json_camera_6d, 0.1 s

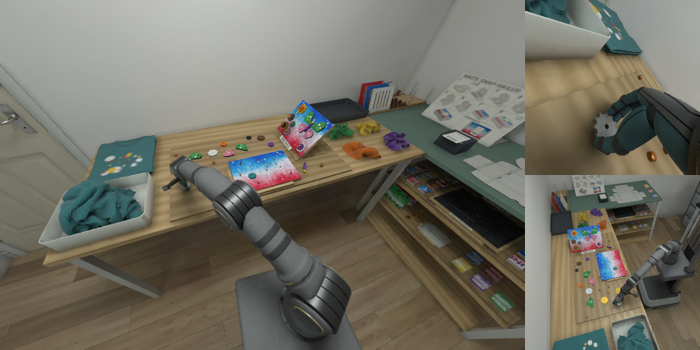R -344 48 781, 0 69 72, -60 -58 55, 35, tips 13 14 104, 18 63 105, 3 62 105. Base. Camera 622, 0 -69 -72
{"arm": {"position": [-0.344, 0.048, 0.781], "rotation": [-0.799, 0.435, -0.415, -0.601, -0.578, 0.552], "gripper": 0.035, "thumb": [0.013, 0.014, 0.104], "index": [0.018, 0.063, 0.105], "middle": [0.003, 0.062, 0.105]}, "base": [0.000, 0.000, 0.000]}

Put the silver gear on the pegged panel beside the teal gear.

{"arm": {"position": [-0.331, 0.027, 0.761], "rotation": [-0.799, 0.435, -0.415, -0.601, -0.579, 0.551], "gripper": 0.021, "thumb": [0.014, 0.034, 0.100], "index": [0.017, 0.050, 0.102], "middle": [0.003, 0.055, 0.103]}, "base": [0.000, 0.000, 0.000]}
